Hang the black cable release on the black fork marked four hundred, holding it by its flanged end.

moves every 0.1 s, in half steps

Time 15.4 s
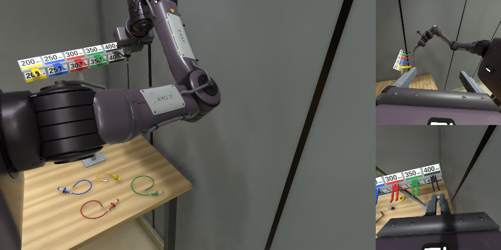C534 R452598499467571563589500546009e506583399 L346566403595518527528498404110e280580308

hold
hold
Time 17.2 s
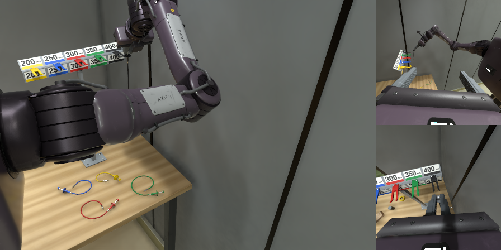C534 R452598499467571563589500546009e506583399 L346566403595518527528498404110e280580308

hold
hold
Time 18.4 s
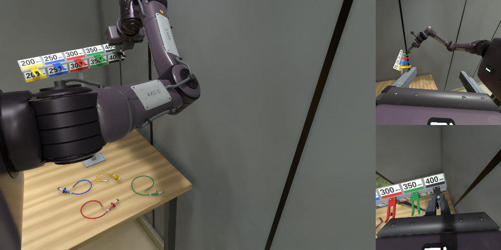C534 R443601510467571563589501546009e496583406 L346566403595518527528498404110e280580308

R499506503
hold
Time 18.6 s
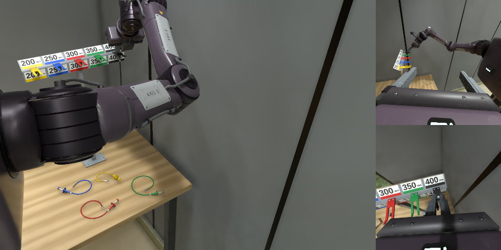C534 R443601511466570563589501546009e495583406 L346566403595518527528498404110e280580308

R501500496
hold
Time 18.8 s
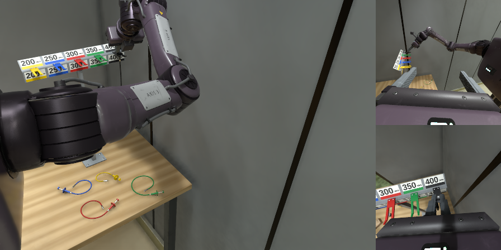C534 R443601511467570563589501546009e495583406 L346566403595518527528498404110e280580308

hold
hold
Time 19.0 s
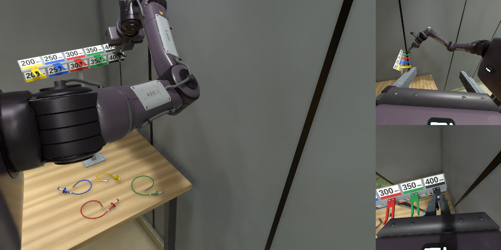C534 R443601511467570563589501546009e495583406 L346566403595518527528498404110e280580308

hold
hold
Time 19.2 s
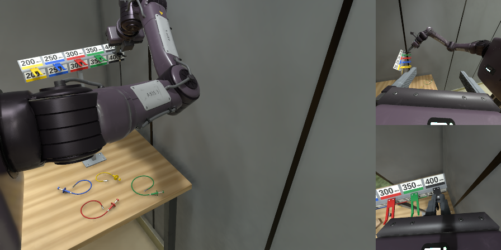C534 R443601511467570563589501546009e495583406 L346566403595518527528498404110e280580308

hold
hold
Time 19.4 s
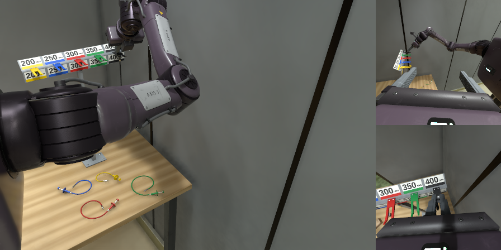C534 R443601511467570563589501546009e495583406 L346566403595518527528498404110e280580308

hold
hold
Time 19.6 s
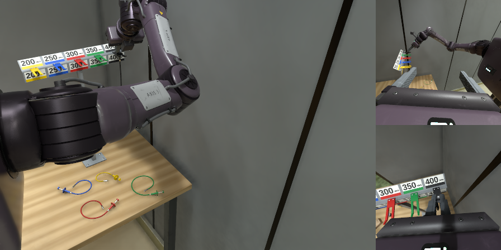C534 R443601511467570563589501546009e495583406 L346566403595518527528498404110e280580308

hold
hold
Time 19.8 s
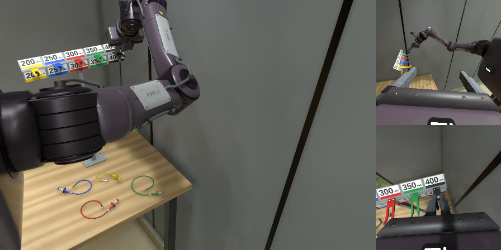C534 R443601511467570563589501546009e495583406 L346566403595518527528498404110e280580308

hold
hold
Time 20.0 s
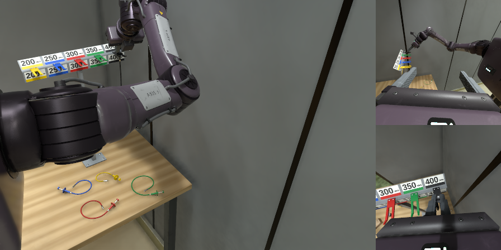C534 R443601511467570563589501546009e495583406 L346566403595518527528498404110e280580308

hold
hold
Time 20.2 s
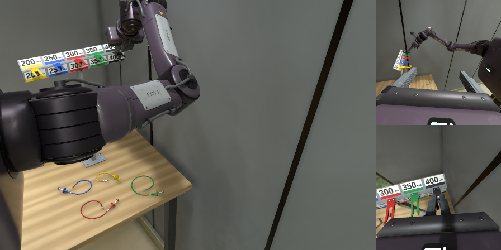C534 R443601511467570563589501546009e495583406 L346566403595518527528498404110e280580308

hold
hold
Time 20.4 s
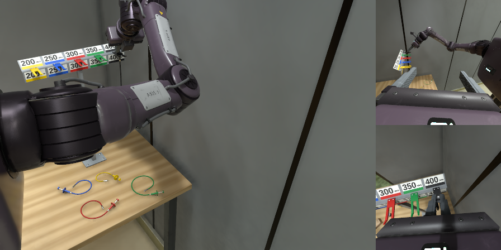C534 R443601511467570563589501546009e495583406 L346566403595518527528498404110e280580308

hold
hold
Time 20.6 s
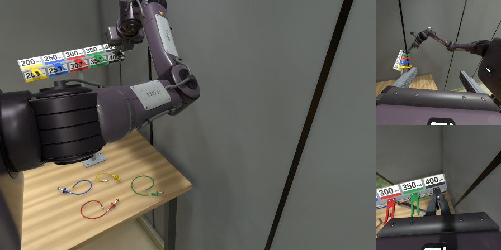C534 R443601511467570563589501546009e495583406 L346566403595518527528498404110e280580308

hold
hold
R501500497500500500527
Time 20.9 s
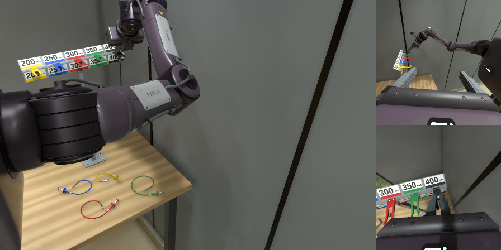C534 R443601511467570563589501546009e495583406 L346566403595518527528498404110e280580308

hold
hold
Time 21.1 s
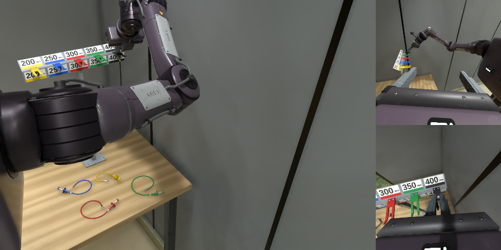C534 R443601511466570563589501546009e495583406 L346566403595518527528498404110e280580308

hold
hold
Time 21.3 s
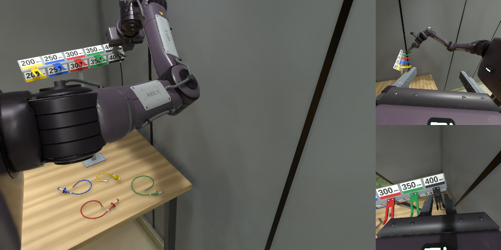C534 R443602511467570563589501546034e495583406 L346566403595518527528498404110e280580308

hold
hold
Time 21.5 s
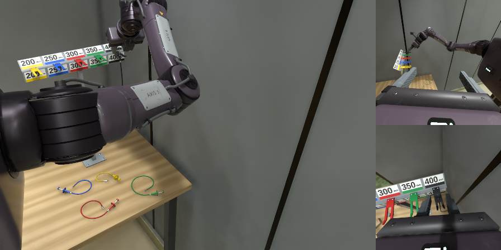C534 R443602511467570563589501546036e495583406 L346566403595518527528498404110e280580308

R502490489
R508482480
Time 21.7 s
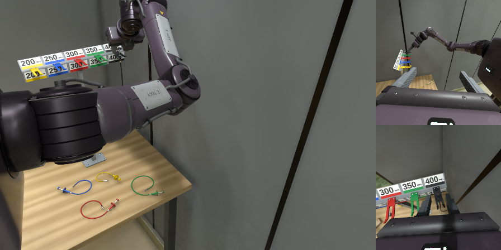C534 R443601510467570563589501546036e496583406 L346566403595518527528498404110e280580308

R518476466505500502500
R530472452508500506500
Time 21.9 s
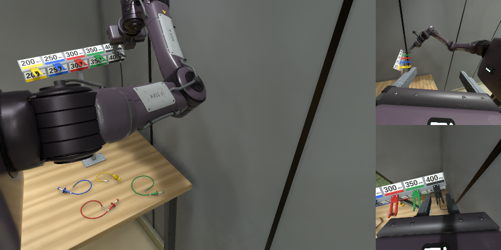C534 R446598506466568565589501546036e499584404 L346566403595518527528498404110e280580308

R539472440508500506500
R542474437510500505500
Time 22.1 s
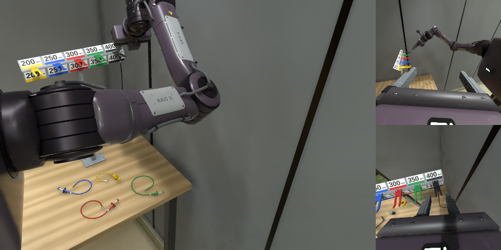C534 R450595500465565567589501546036e506584398 L346566403595518527528498404110e280580307

R538480443508500504500
R529486454506500504500
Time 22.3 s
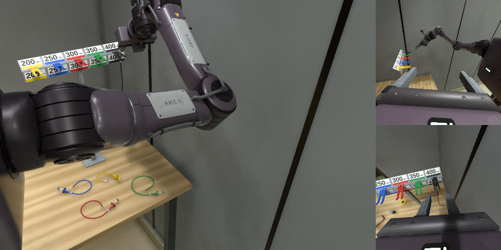C534 R454593494464563569589501546036e514582391 L346565402595518527528498404110e280580308

R516492471
hold
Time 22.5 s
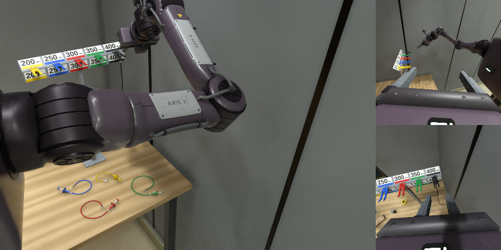C534 R456593492464562570589501546036e518580387 L346566402595518527528498404110e280580308

hold
hold
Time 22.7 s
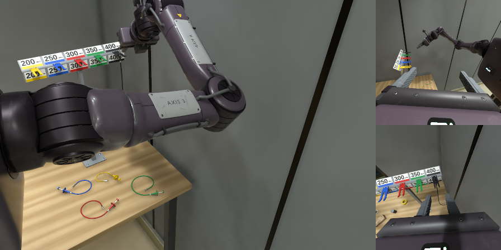C534 R456593492463562569589501546036e518580387 L346566403595518527528498404110e280580308

hold
hold
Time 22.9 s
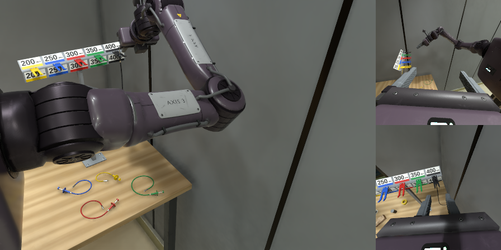C534 R455593492463562569589501546036e518580387 L346566403595518527528498404110e280580308

hold
hold
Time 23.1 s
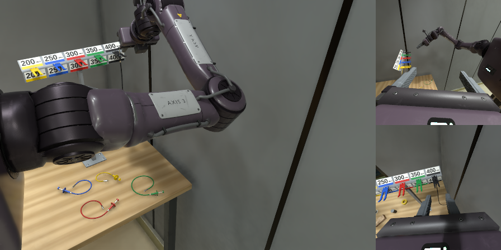C534 R456593492463562569589501546036e518580387 L346566403595518527528498404110e280580308

hold
hold
hold
